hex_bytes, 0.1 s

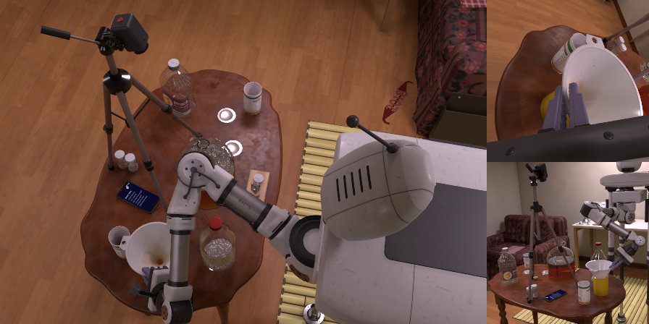R -276 1463 488, -50 58 64, 17 -66 73, 6. Base. Camera 1639, 0 86 51, 100 0 0

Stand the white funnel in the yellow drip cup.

800800800800800800FF3800800800
